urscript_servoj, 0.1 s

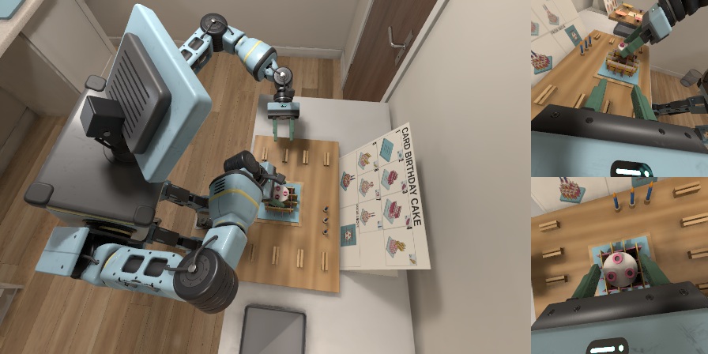R joints 141 8 -107 109 -106 76 104, 496 25 115, 55 0 -83, 1 -100 1, 70. L joints -48 109 66 106 -18 49 -86, 485 224 140, 10 -92 -38, -99 -11 -1, 44. Torso joints 397. Base. Camera 501 -273 898, -7 41 -91, 99 12 -3
servoj([2.4598, 0.1380, -1.8725, 1.9047, -1.8520, 1.3258, 1.8158]) # right
rq_move(92) # right
servoj([-0.8377, 1.8967, 1.1464, 1.8564, -0.3192, 0.8486, -1.5007]) # left
rq_move(153) # left
set_torso([0.397])
set_base([0.000, 0.000, 0.0000])

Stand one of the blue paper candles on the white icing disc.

servoj([2.4642, 0.1389, -1.8663, 1.8980, -1.8438, 1.3281, 1.8058]) # right
